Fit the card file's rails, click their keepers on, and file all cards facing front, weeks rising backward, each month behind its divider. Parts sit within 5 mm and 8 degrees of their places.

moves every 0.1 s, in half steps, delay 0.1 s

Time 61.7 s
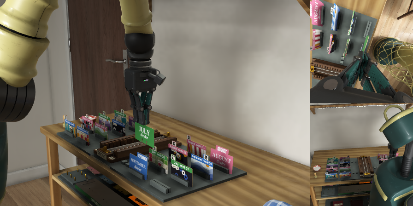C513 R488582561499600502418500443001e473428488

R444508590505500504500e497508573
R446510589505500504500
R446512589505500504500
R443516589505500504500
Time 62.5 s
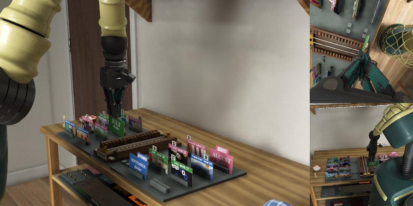C513 R462589601495600507418500443001e467435528

R478548533
R491532513
R498516504
hold
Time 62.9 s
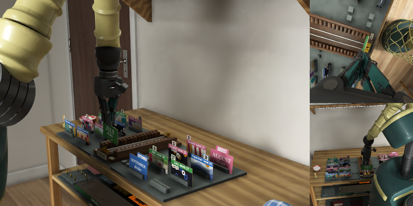C513 R459597607495600508418500443001e466438536

hold
hold
R500510500
R500520500
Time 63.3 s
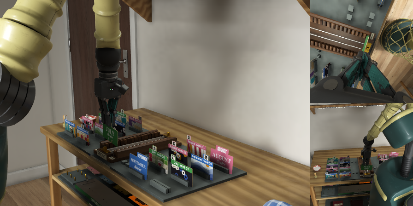C513 R458598607494600508418500443001e466439538

R502520499
R502514496
R501512497499500498500
R497514502495500496500
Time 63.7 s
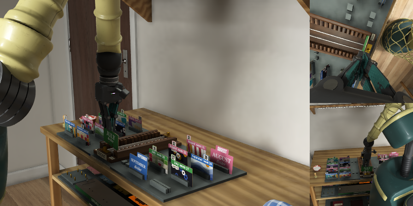C513 R459601607494600508418500443001e466440540

R493520507492500491500
R491524508492500488500
R492518505495500492500
R497512502497500495500
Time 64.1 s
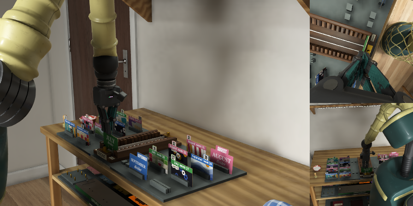C513 R458606608500600503418502443001e458442548

hold
R500502500
hold
hold
